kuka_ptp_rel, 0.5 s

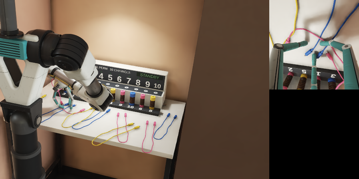R joints 38 9 -69 100 28 -108 9, 491 46 16, 17 -12 -98, 46 89 -3, 44, tips 0 -29 199, 23 13 199, -25 14 200. Torso joints 493. Base. Camera -886 -646 864, 88 19 -43, 25 -97 8

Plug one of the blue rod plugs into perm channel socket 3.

PTP_REL {A1 0.95, A2 -0.32, A3 1.33, A4 2.11, A5 1.07, A6 -3.03, A7 0.15}
GRIP(37.2)
SET_thumb({thumb_x 0.0, thumb_y 5.1, thumb_z 0.0})
SET_index({index_x -9.3, index_y -5.4, index_z -0.8})
SET_middle({middle_x 5.6, middle_y -3.3, middle_z 0.1})
